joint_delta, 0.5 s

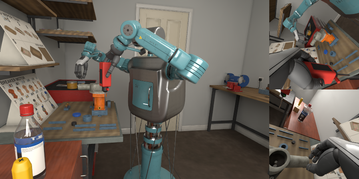R joints 130 69 -100 124 91 -69 33, 453 -244 266, 0 0 -100, 91 42 0, 13, tips 15 33 124, 24 61 125, 6 61 125. L joints 102 46 -63 96 113 -77 -55, 507 148 322, 39 -12 -91, 21 98 -4, 36, tips 16 -20 124, 22 -72 125, 5 -71 126. Torso joints 294. Base. Camera 873 773 392, -64 -74 -19, -76 65 3

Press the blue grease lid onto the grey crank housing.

R500503500503500501500499t500500500i500500500m500501500 L502499500502500499503485t503473492i499518495m500507498 B498500499
